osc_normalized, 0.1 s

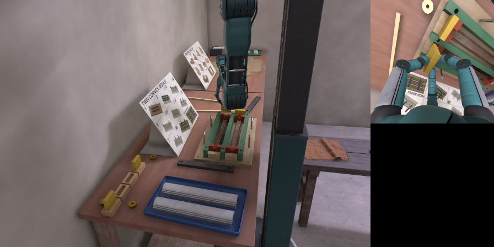R 161 -338 129, 0 1 -100, 1 100 1, 21, tips 0 -15 153, 18 10 153, -18 10 152. Base. Camera -6 945 701, 26 -84 -47, -96 -26 -8

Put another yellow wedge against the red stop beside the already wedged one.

[0.002, 0.001, -0.007, 0.029, -0.002, -0.001, 0.92, 0.000, 0.000, 0.000, 0.000, 0.000, 0.000, 0.000, 0.000, 0.000, 0.000, 0.000, 0.000]
